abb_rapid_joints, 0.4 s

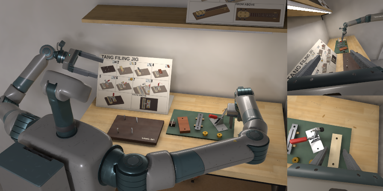R joints 85 44 -88 72 -97 67 12, 806 -357 41, 34 11 -93, 30 -96 0, 66. L joints 42 63 -11 104 117 -68 141, 609 325 304, 42 -84 -34, -90 -42 -8, 128. Torso joints 690. Base. Camera -518 -696 1114, 69 47 -55, 53 -85 -6
T_ROB_R: MoveAbsJ [85.4,44.0,-88.1,71.8,-96.9,66.8,11.5], vmax, fine, tool0;
T_ROB_R: g_MoveTo 66.0;
T_ROB_L: MoveAbsJ [42.5,63.0,-11.5,104.4,117.2,-68.1,141.0], vmax, fine, tool0;
T_ROB_L: g_MoveTo 128.0;
Set_torso [690.0];
Set_base [0.0,0.0,0.0];

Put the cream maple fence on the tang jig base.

T_ROB_R: MoveAbsJ [84.4,43.8,-88.3,71.5,-97.4,65.6,11.6], vmax, fine, tool0;
Set_base [0.0,-0.2,0.0];
